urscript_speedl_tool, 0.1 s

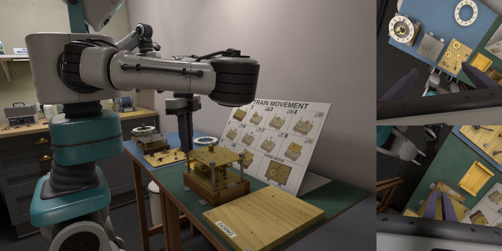R -19 222 690, 0 100 0, 58 0 81, 14. L -185 40 1055, 0 100 0, 92 0 -40, 128. Base. Camera 357, -1 21 98, 100 7 0

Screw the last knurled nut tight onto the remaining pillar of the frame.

speedl(in_tool([-0.005, -0.006, 0.000, -0.01, 0.00, 2.04]), a=5) # right
rq_move(255) # right
speedl(in_tool([0.000, 0.000, 0.000, 0.00, 0.00, 0.00]), a=5) # left
rq_move(0) # left
set_base([0.000, 0.000, 0.00])
